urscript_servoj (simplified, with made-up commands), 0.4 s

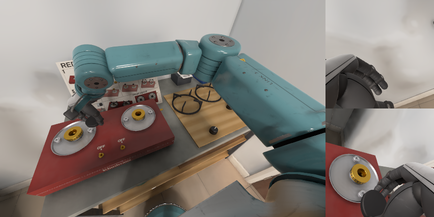R joints 111 9 -90 97 72 -64 48, 492 101 976, 0 0 -100, 70 72 -1, 47, tips 15 16 124, 24 78 125, 7 78 125. L joints 111 81 -84 92 74 -72 31, 544 522 1007, 0 0 -100, -95 -31 0, 22, tips 15 -28 124, 23 -65 125, 7 -65 125. Torso joints 221. Base. Head -23 46. Camera 180 -31 1275, 64 -27 -72, -39 -92 0
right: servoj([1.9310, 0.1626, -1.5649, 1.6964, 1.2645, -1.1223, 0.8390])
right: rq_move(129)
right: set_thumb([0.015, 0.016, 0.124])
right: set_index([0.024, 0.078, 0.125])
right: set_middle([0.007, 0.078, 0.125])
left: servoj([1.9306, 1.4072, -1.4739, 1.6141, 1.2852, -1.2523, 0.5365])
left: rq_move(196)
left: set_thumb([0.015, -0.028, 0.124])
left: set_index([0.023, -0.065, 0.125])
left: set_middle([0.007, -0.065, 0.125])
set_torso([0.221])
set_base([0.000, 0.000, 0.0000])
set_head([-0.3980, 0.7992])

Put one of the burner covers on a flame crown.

right: servoj([1.9066, -0.1154, -1.5673, 1.3446, 1.2665, -1.0901, 0.7642])
right: rq_move(169)
right: set_thumb([0.016, 0.029, 0.123])
right: set_index([0.023, 0.071, 0.124])
right: set_middle([0.007, 0.071, 0.123])
left: servoj([1.9295, 1.4074, -1.4746, 1.6147, 1.2856, -1.2505, 0.5373])
left: rq_move(195)
left: set_index([0.023, -0.066, 0.125])
set_head([-0.3957, 0.7996])
